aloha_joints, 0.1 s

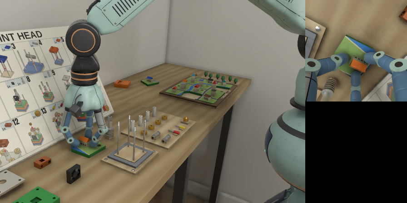R joints -39 48 77 -7 48 42, 448 380 25, -1 0 -100, 100 1 -1, 31, tips 0 -24 146, 21 12 147, -21 11 146. Torso joints 269. Base. Camera 10 850 380, 45 -82 -36, -86 -50 7
[-0.676, 0.842, 1.350, -0.115, 0.845, 0.739, 0.22, 0.000, -0.024, 0.146, 0.021, 0.012, 0.147, -0.021, 0.011, 0.146, 0.269, 0.000, 0.000, 0.000]

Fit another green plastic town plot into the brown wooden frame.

[-0.676, 0.841, 1.350, -0.115, 0.846, 0.740, 0.16, 0.000, -0.020, 0.146, 0.017, 0.010, 0.147, -0.017, 0.009, 0.146, 0.269, 0.000, 0.000, 0.000]
